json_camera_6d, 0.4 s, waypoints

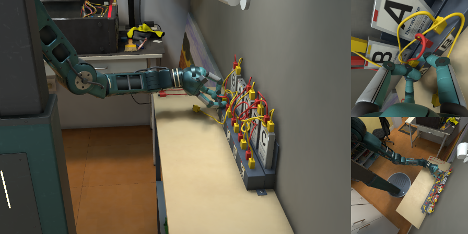R 157 -67 1407, 86 42 30, -51 76 40, 29, tips 0 16 118, 22 13 152, -22 13 153. Base. Camera 688, 0 -88 -48
{"arm": {"position": [0.157, -0.067, 1.407], "rotation": [0.064, 0.500, -0.864, -0.511, 0.760, 0.402], "gripper": 0.029, "thumb": [0.000, 0.016, 0.118], "index": [0.022, 0.013, 0.152], "middle": [-0.022, 0.013, 0.153]}, "base": [0.000, 0.000, 0.000]}

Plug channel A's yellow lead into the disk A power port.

{"arm": {"position": [0.058, -0.071, 1.302], "rotation": [-0.235, 0.709, -0.665, -0.597, 0.435, 0.674], "gripper": 0.028, "thumb": [0.001, 0.016, 0.118], "index": [0.022, 0.013, 0.152], "middle": [-0.023, 0.013, 0.152]}, "base": [0.000, 0.000, 0.000]}
